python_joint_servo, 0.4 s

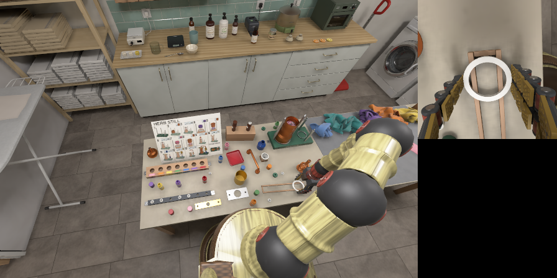R joints 49 42 41 84 0 13 -139, 367 -382 828, -1 0 -100, -100 0 1, 70. Torso joints 417. Base. Camera 47 182 1895, 54 -2 -84, -3 -100 0
arm.servo_j([0.851, 0.725, 0.721, 1.474, 0.001, 0.224, -2.425])
arm.gripper.move(0.070)
torso.move(0.417)
base.move(0.000, 0.000, 0.000)

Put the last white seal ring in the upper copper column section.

arm.servo_j([0.823, 0.642, 0.696, 1.518, 0.003, 0.288, -2.399])
arm.gripper.move(0.058)
